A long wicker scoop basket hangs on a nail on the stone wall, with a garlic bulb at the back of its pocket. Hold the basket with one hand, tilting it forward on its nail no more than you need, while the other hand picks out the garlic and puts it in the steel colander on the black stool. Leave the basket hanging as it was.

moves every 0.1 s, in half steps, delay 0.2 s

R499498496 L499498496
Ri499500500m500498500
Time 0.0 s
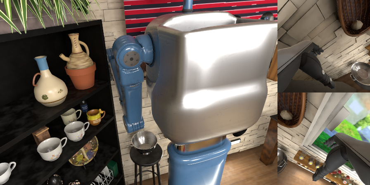C527 R576628577499600500472500596136t521485675i530648677m506649678r482650673l460647646e653645505 L455629541500600500528500404136t521515675i530352677m506351678r482350673l460353646e484659457

Ri497500500m500473498r500485502l500497502
Ri494500500m501437479r501441491l502469509
Ri493500499m502423446r502416458l509424494
Rm503444439r503429424l511414454
Rm502477456r501468434l507445436
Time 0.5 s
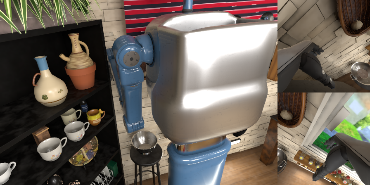C527 R576628577499600500472500596118t521485675i525648677m506600666r483608670l461627654e653645505 L455629541500600500528500404136t521515675i530352677m506351678r482350673l460353646e484659457

Rm501495483r501494465l501486451
Rm500499491l500502478
Ri499501500m500500494r501500497l501501492
R502504492498498500500t500503501i499498500l501500495 L503506497500498502500t500497501i500503501m500504500r500504500l500503501
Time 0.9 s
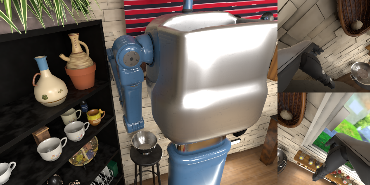C527 R576628577499600500472500596097t521484675i522643678m509562610r485557595l469555589e653645505 L455629541500600500528500404136t521515675i530352677m506351678r482350673l460353646e484659457

R506512485492492500500t500507501i500494500 L511520498494494507500t500496501i500505501m500505500r500505500l500503502
R510522476485486501500t500510501i500491500 L521530499492490515500t500495501m500505500r500505500
R514528468480480499500t500511501i500491500 L527536500491486521500t500496501i500505500m500505500r500505500
R517528463479478501500t500510500i500491500 L526532502494486525500i500501500m500501500r500505500l500501501
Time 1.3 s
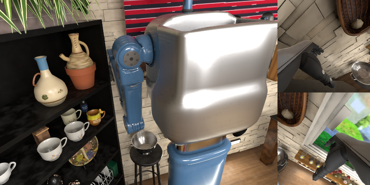C527 R577631574500600494467505594086t522492677i521637678m509562606r486557594l470555585e655645503 L457633541495600497532498405134t522511676i530357678m506356678r482355673l460356647e485660453

R518524459479476503500t500510500i500490500 L523520505498486528500t500491502i500504501m500502500r500503500l500504502
R519518453481474504500t500511500i500489500 L521500505501488531500t500499500i500501500m500502500l501500500
R518512451485472505500t500511500i500489500 L519484505505490530500t500499500i500501500m500501500l501500500
R516506448486470505500t500511500i500489500 L516468504507492530500t500492501i500505500m500503500l500499500
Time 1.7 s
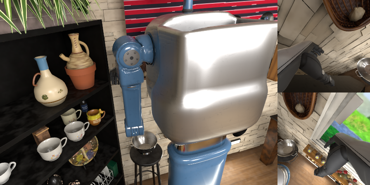C527 R580636567500598481453517587069t522503677i521626678m509562606r486557594l470555585e660645498 L461637542478597492541502409125t522506678i530360679m506358678r482359673l460360650e485661447

R514500448486470505500t500510500i500489500 L514454501509492531500t500501499i500500499m500501500
R514494450488470507500t500510500i500495500 L514442501510492529500t500499500i500501500m500502500
R513490452492470508500t500510500i500495500 L514434501512492529500t500505499i500497500m500499500
R511486462494476509500t500502500i500495500m500500499 L514424501514494528500
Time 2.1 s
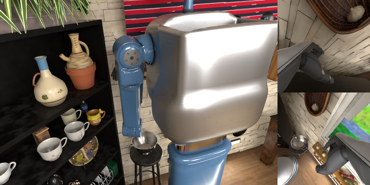C527 R584638556502596472435522572049t522516677i521612678m509562606r486557594l470555585e666643493 L463629543456590496545518413120t522503678i530362678m506360678r482359673l461359649e482661449

R506486473495482505500t500513498i501481497m500500496r500501497l501501497 L517418498514494528500t500502499i500499500
R502490484497490503500t499500500i500498500m501500500r500501500l501500500 L513426497511496523500
Rt500502500m500500501r500500501 L509446498507496516500
L503468497504498509500
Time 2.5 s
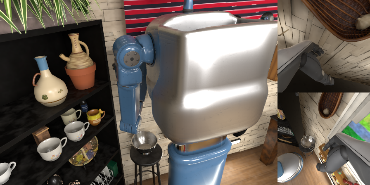C527 R587635549502595470422521560031t521528676i522599677m509562603r486557592l470556583e669642491 L467611544437578503543539419125t521507677i530360678m506360678r482359673l461359649e480658457

hold
R497496495
hold
hold
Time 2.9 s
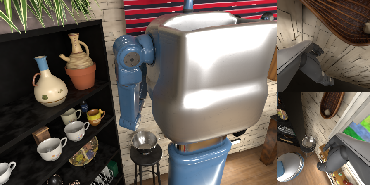C527 R587635549502595469422521559038t521525677i522607678m509562605r486557594l470555585e669643491 L467607544434575504542542420126t521507676i530360678m506360678r482359673l461359649e479658460

R499500496 L499500498
R499506498e499506506 L499504498e496504507
R499512498e497514505 L499512498e497512505
R499518498e496522507 L497520497e499520504
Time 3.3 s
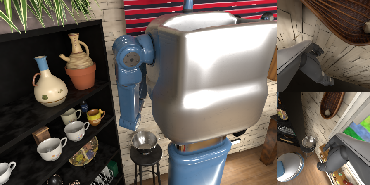C527 R587636548502595469422521559038t521525677i522607678m509562605r486557594l470555585e669643491 L467607544434575504542542420126t521507676i530360678m506360678r482359673l461359649e479658460

R499522498e499526506 L497524497e501526504
R499530496e499532506 L499530496e501532504
R499536496e499538504 L499536496e501538504
R497544495e497542503 L499544496e500542500
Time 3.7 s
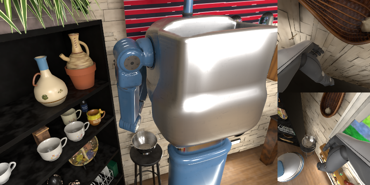C527 R587641549502595469422521559038t521525677i522607678m509562605r486557594l470555585e669649491 L467613544434575504542542420126t521507676i530360678m506360678r482359673l461359649e479664460

R497548495e498544500 L497550495e499544496
R499550498e499544498 L497552495e499546494
R499546498e500544500 L497548495e500544498
R499544498e500544502 L499544498e500542502
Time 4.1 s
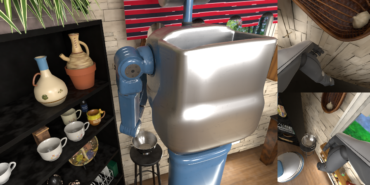C527 R587652548502595469422521559038t521525677i522607678m509562605r486557594l470555585e669658490 L467624544434575504542542420126t521507676i530360678m506360678r482359673l461359649e479673459

R499542496e499542504 L499540498e501542504
R499540496e499542506 L499540498e501542506
R499542496e499544504 L499542496e501542502
R499540498e497544505 L499542496e501542504
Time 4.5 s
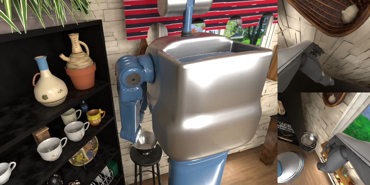C527 R587662548502595469422521559038t521525677i522607678m509562605r486557594l470555585e669668490 L467633544434575504542542420126t521507676i530360678m506360678r482359673l461359649e479683459

R497540497e497544505 L499542496e501542504
R497542497e499542504 L497542497e500542502
R499542496e499542504 L497542497e501542502
R501542496e499544504 L499542498e501542504
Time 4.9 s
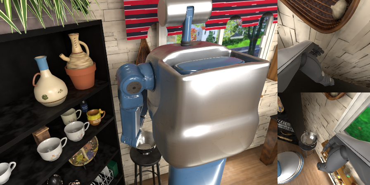C527 R587670548502595469422521559038t521525677i522607678m509562605r486557594l470555585e669677490 L467641544434575504542542420126t521507676i530360678m506360678r482359673l461359649e479692459

R499540498e497544505 L499540496e501542506
R499542498e497544505 L499542496e500542502
R499540498e499542506 L499542498e501542502
R499542496e499542504 L499544498e500542500
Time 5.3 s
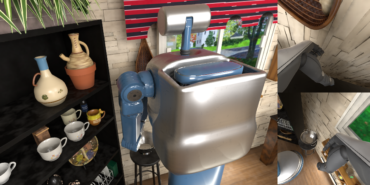C527 R587679549502595469422521559038t521525677i522607678m509562605r486557594l470555585e669686490 L467651544434575504542542420126t521507676i530360678m506360678r482359673l461359649e479701459

R499540496e499542504 L499542496e500542502
R497540497e497542505 L499540496e501542504
R499542498e499542504 L497540497e501542502
R499542498e499542504 L497540497e501542502
